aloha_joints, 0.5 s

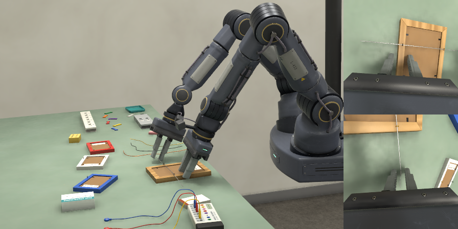R joints -44 60 -31 90 28 18 72, 575 34 23, 41 20 -89, 85 28 46, 19. L joints 17 31 14 121 86 -19 98, 481 224 24, 45 -5 -89, 30 -93 21, 32. Torso joints 468. Camera 447 1918 582, 4 -98 -22, -100 -3 -5
[0.295, 0.547, 0.245, 2.113, 1.505, -0.331, 1.712, 0.29, -0.768, 1.053, -0.548, 1.563, 0.496, 0.307, 1.262, 0.17, 0.468]

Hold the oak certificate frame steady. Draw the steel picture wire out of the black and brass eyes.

[0.296, 0.547, 0.245, 2.112, 1.513, -0.330, 1.703, 0.10, -0.769, 1.054, -0.550, 1.561, 0.496, 0.310, 1.264, 0.00, 0.468]
